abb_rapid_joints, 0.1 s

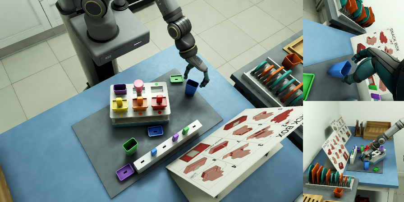R joints -52 24 -33 113 15 9 -21, 515 164 105, 12 -23 -96, 88 47 0, 55, tips 13 6 105, 18 73 106, 3 73 106. Torso joints 545. Base. Camera 817 -258 785, -40 29 -87, 56 83 2
MoveAbsJ [-52.0,24.2,-32.9,112.5,14.6,8.7,-21.0], vmax, fine, tool0;
g_MoveTo 54.8;
Set_thumb [13.1,5.9,104.8];
Set_index [17.5,73.3,105.5];
Set_middle [3.1,73.4,105.7];
Set_torso [545.5];
Set_base [0.0,0.0,0.0];

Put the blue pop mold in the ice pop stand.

MoveAbsJ [-49.8,25.3,-30.6,113.0,15.2,6.8,-21.7], vmax, fine, tool0;
g_MoveTo 54.9;
Set_thumb [13.2,5.8,104.8];
Set_index [17.5,73.5,105.5];
Set_middle [3.1,73.5,105.7];
Set_base [-0.1,0.0,0.0];
